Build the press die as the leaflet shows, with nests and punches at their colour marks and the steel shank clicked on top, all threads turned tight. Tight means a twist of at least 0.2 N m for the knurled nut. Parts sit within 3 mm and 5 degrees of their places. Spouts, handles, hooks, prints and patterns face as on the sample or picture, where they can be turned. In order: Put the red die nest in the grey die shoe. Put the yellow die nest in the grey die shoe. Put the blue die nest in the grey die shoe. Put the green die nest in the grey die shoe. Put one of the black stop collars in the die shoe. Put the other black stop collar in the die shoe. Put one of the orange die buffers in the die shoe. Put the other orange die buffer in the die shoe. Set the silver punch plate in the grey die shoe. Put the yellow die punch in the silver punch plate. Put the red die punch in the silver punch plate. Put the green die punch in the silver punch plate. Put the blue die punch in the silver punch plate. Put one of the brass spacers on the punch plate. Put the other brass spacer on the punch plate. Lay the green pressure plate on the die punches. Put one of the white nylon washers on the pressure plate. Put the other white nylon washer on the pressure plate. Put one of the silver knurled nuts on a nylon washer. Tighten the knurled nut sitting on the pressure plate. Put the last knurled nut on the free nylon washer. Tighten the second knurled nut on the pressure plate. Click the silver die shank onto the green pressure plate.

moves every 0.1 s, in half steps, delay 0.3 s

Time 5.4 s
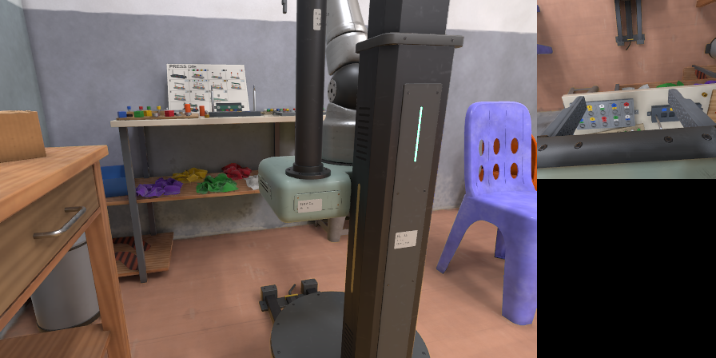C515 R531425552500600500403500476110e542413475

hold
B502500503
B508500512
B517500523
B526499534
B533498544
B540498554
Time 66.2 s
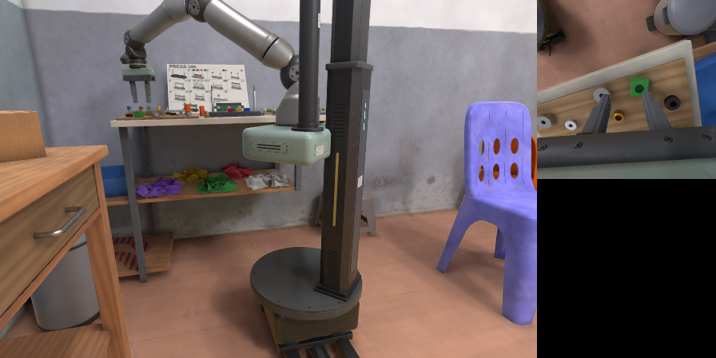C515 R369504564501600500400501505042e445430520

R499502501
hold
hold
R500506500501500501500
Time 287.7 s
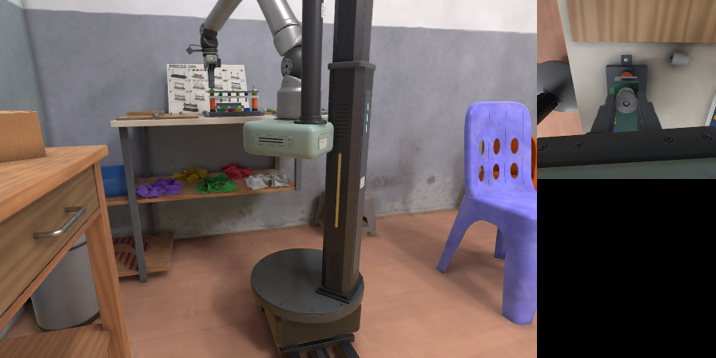C515 R436487605499600500488500599027e491396541

R500500500500574500500e494502494
R500500500501548499500
R500502500499538499500e467506476
R501502499499536499500e439512454
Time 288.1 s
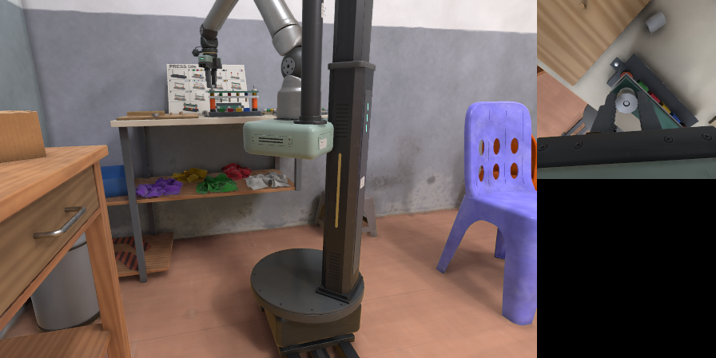C515 R436487605499600500559500581027e489396538

R501502499501538499500e424520446
R500500500501528499500e437522455
R500498500501512499500
hold
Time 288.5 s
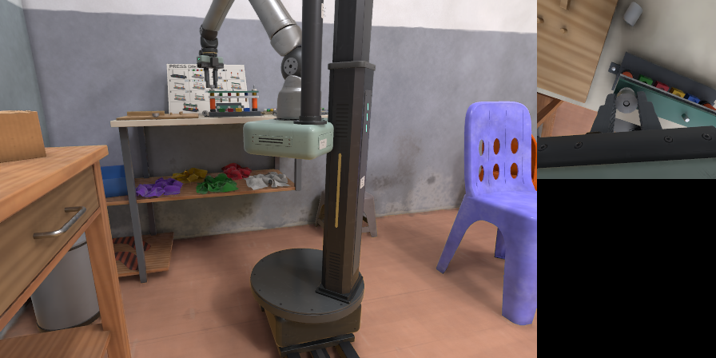C515 R436487605499600500580501560027e478399530

hold
R500500500500500500510
hold
hold
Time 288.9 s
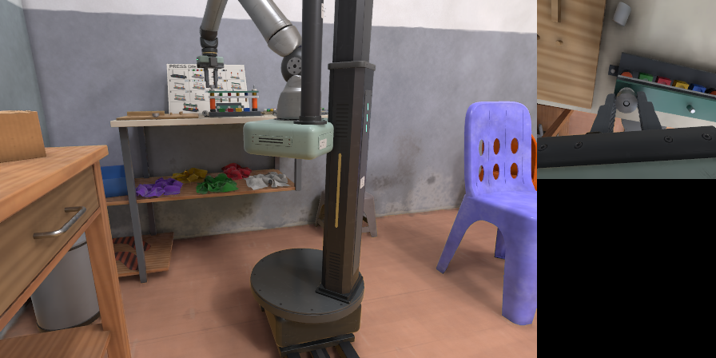C515 R436487605500600500586500552027e474400527

hold
R500500500500474500500
R500500500500430500500
R501500501500402500500
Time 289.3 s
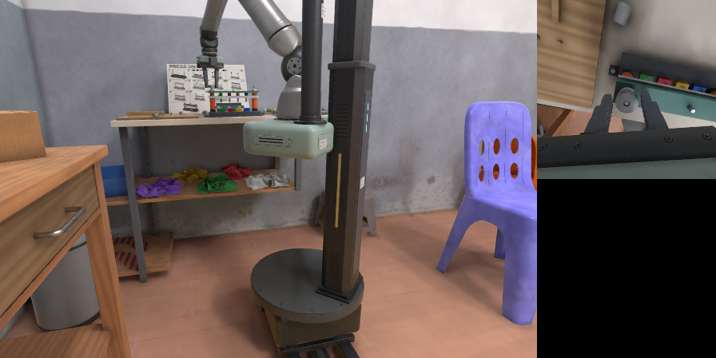C515 R436487605499600500586500552037e474400527

R501500501500394500500
R500500500500392500500
R500500500500392500500
R500500500499392499500
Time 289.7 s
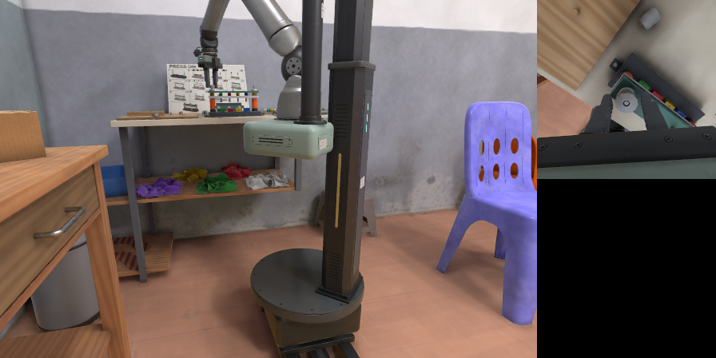C515 R436487605500600500535500594037e478398530

R500500500499392499500
R500500500500392500500
R500500500500392500500
R500500500499392499500
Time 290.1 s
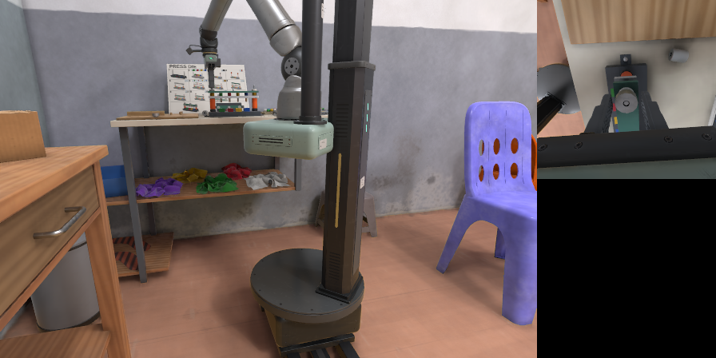C515 R436487605501600499454501589037e482397534

R500500500497392500500
R500500500499392501500
R500500500500392500500
R500500500500392500500
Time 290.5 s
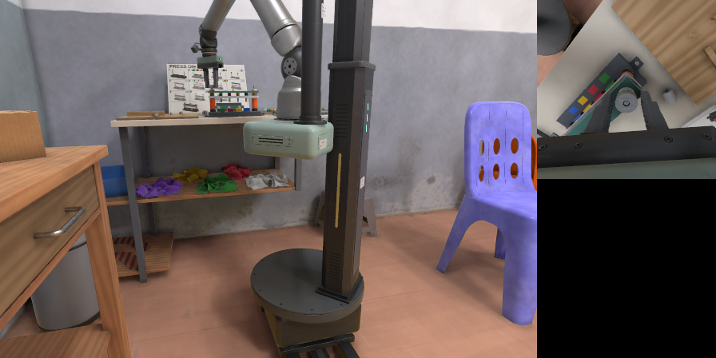C515 R436487605501600499403501526037e486397537

R500500500500392500500
R500500500499392499500
R499500499499392499500
R500500500500392500500
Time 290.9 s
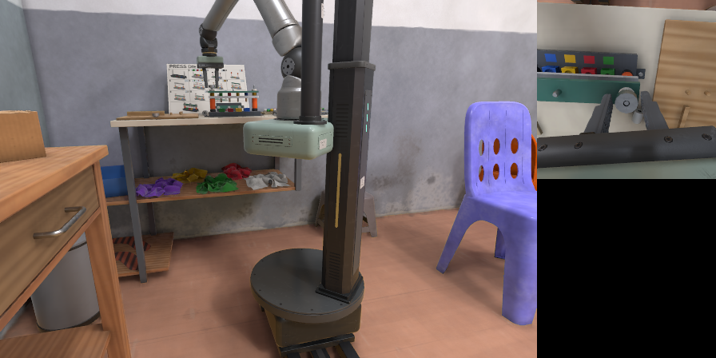C515 R436487605501600500416501445037e490396540

R501500501500392500500
R500500500500392500500
R500500500499392499500
R500500500499392499500
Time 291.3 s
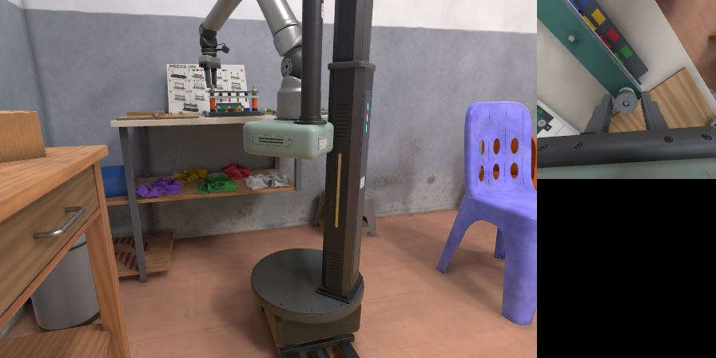C515 R436487605501600501485501401037e494396543

R500502500499392501500
R500500500499392501500
R500500500500392500500
R500500500500394500500
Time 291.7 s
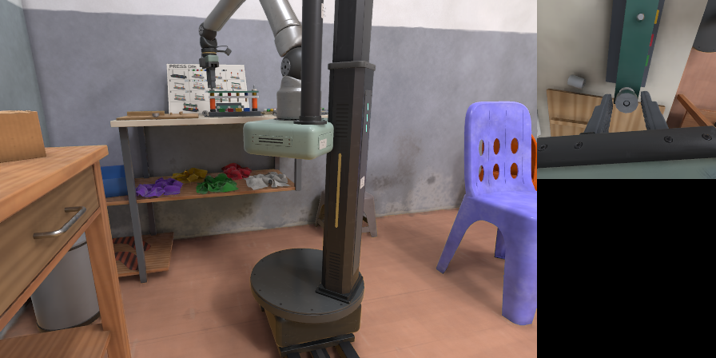C515 R436487605500600500563500423037e497397546

R500500500500392500500
R500500500500392500500
R500500500500392500500
R500500500500418500500
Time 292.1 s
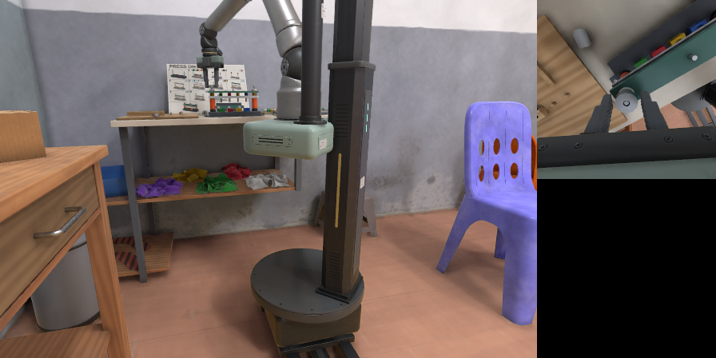C515 R436487605500600500600500495037e501397549

R500502500499462499500
hold
hold
R500498500501500501463
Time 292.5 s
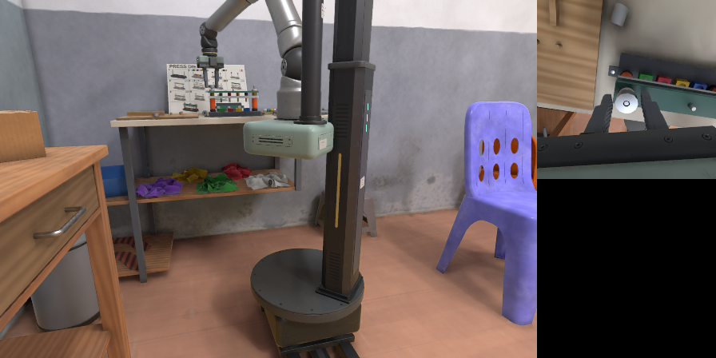C515 R436487605500600500586500551037e504399553

hold
hold
hold
hold
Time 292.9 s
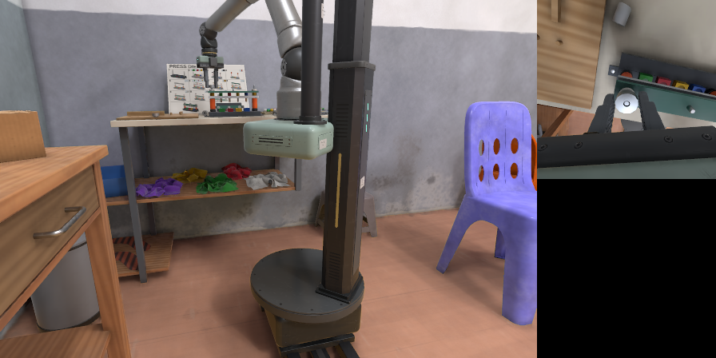C515 R436487605500600501586500552027e504398552

hold
R500500500500548500500
R500500500500594500500
R500500500500606500500
R500500500500608500500
R500500500500608500500
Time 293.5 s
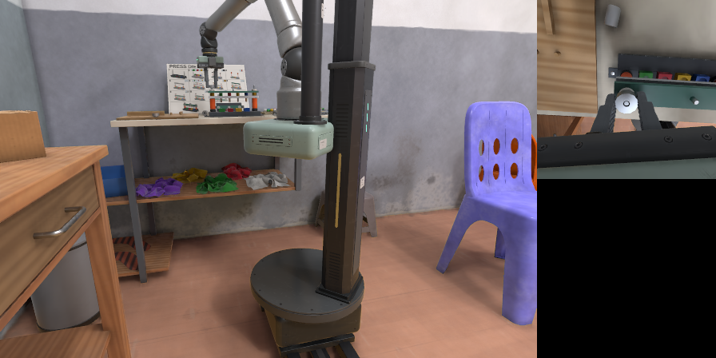C515 R436487605500600500598500519027e502398551

R500500500500608500500
R500500500500608500500
R500500500503608500500
R500500500503608500500
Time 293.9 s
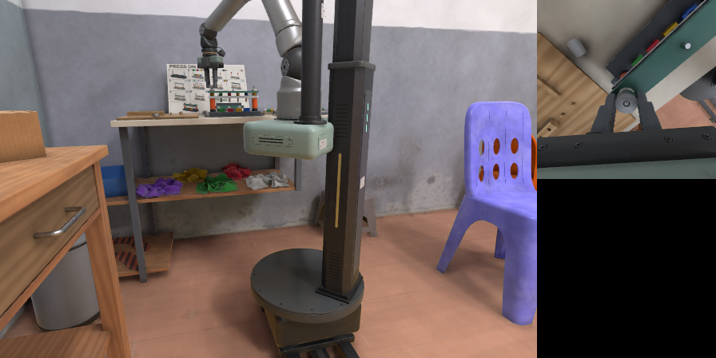C515 R436487605500600500580500440027e498397547

R500500500501608501500
R500500500500608500500
R500500500501608499500
R500500500503608500500
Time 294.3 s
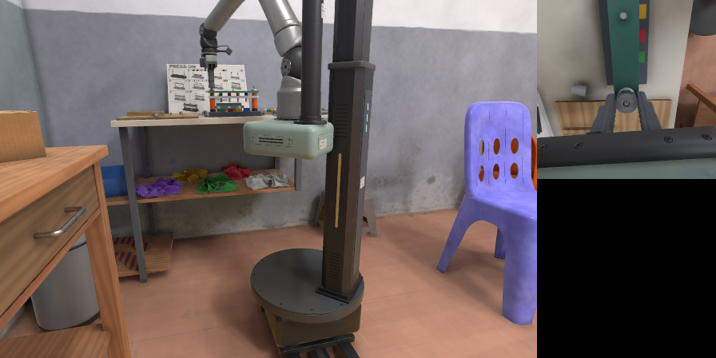C515 R436487605500600500508500400027e494396543

R500500500501608499500
R500500500501608499500
R500500500501608499500
R500500500501608499500
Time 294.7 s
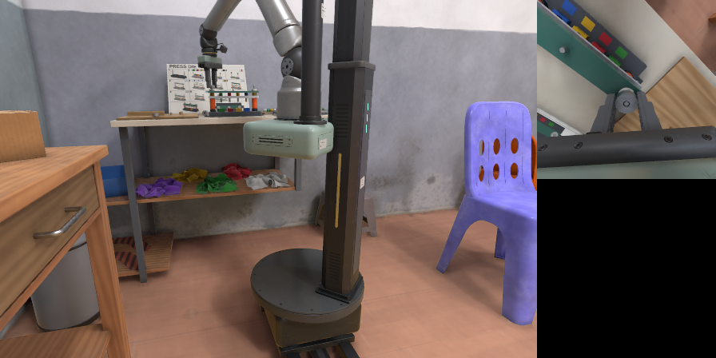C515 R436487605500600499431500427027e491396540

R500500500501608499500
R500500500501606499500
R500500500501608499500
R500500500501608499500
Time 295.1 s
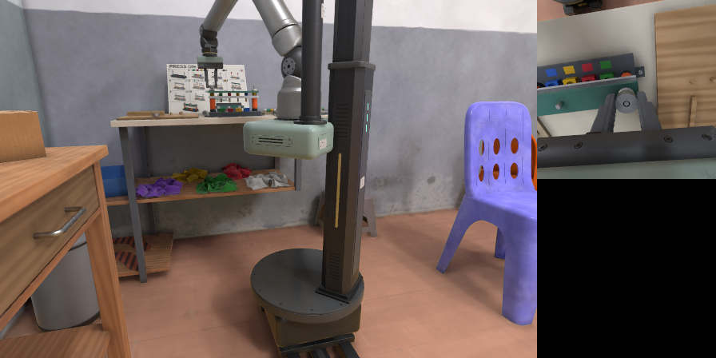C515 R436487605500600499400500502027e487397537

R500500500501608499500
R500500500500608497500
R500500500500608497500
R500500500501608499500
